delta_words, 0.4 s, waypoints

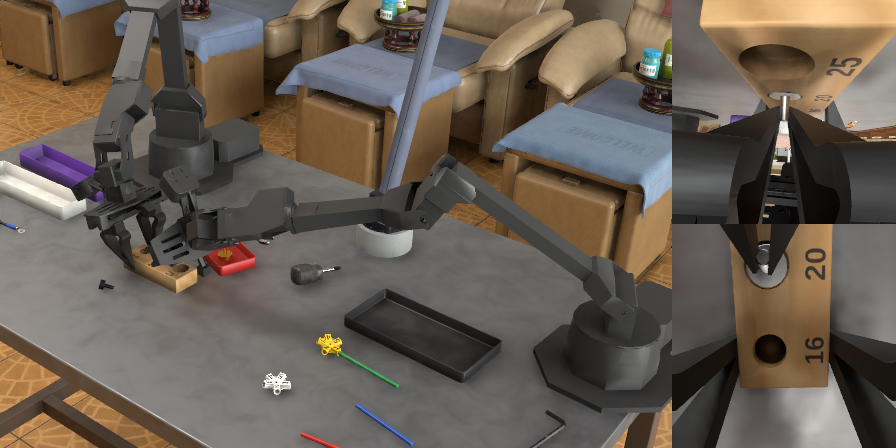R -296 851 1439, 20 97 -15, -58 -1 -81, 48. L -253 824 1415, -60 56 58, -69 0 -72, 5. Camera 869, 2 47 88, 100 -4 0

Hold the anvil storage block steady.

R right 0 close 4 L right 1 down 1 tipaway 0 open 19
